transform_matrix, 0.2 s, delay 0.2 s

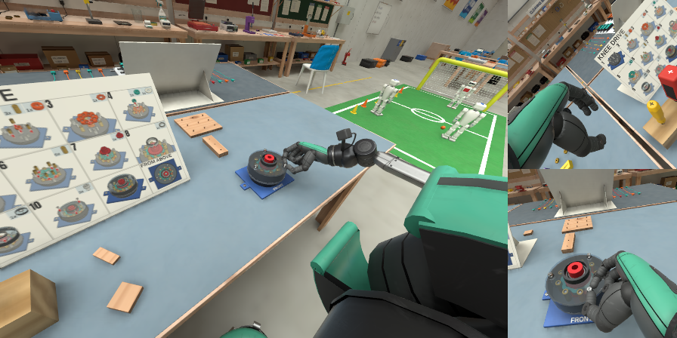R 387 -453 867, 30 64 -71, 93 -37 6, 0, tips 18 35 106, 19 55 108, 7 45 64, -10 41 58, -22 41 52. L 403 348 1120, 17 -6 -98, -92 34 -18, 40, tips 15 -19 125, 23 -75 126, 6 -74 125, -10 -41 66, -21 -39 60. Base. Head -42 33. Camera 156 -59 1232, 50 -56 -66, -65 -75 14
right matrix: 0.222 0.927 0.304 0.387 0.676 -0.371 0.637 -0.453 0.703 0.064 -0.708 0.867; gripper: 0.000; thumb: 0.018 0.035 0.106; index: 0.019 0.055 0.108; middle: 0.007 0.045 0.064; ring: -0.010 0.041 0.058; little: -0.022 0.041 0.052
left matrix: -0.342 -0.924 0.169 0.403 -0.940 0.336 -0.062 0.348 0.000 -0.180 -0.984 1.120; gripper: 0.040; thumb: 0.015 -0.019 0.125; index: 0.023 -0.075 0.126; middle: 0.006 -0.074 0.125; ring: -0.010 -0.041 0.066; little: -0.021 -0.039 0.060
base: 0.000 0.000 0.000
head: -0.728 0.579

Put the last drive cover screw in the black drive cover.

right matrix: 0.222 0.927 0.304 0.387 0.676 -0.371 0.637 -0.452 0.703 0.064 -0.708 0.867; gripper: 0.009; thumb: 0.018 0.028 0.106; index: 0.019 0.060 0.108; little: -0.021 0.040 0.053
left middle: 0.005 -0.074 0.125
